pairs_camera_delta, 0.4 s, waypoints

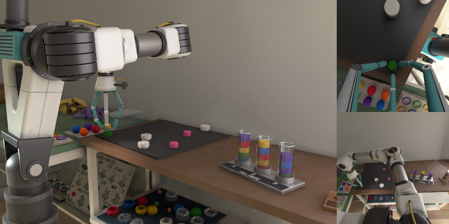R -238 59 1369, 0 98 21, -79 13 -59, 41, tips 0 -27 200, 23 14 199, -23 14 200. Base. Camera 388, 0 -98 -21

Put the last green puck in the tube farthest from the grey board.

position x=+1 y=+18 z=+5 grip=-14 thumb thumb_x=+0 thumb_y=+7 thumb_z=+0 index index_x=-8 index_y=-5 index_z=+0 middle middle_x=+4 middle_y=-3 middle_z=+0 | base forward=+0 left=+0 turn_left=+0.0
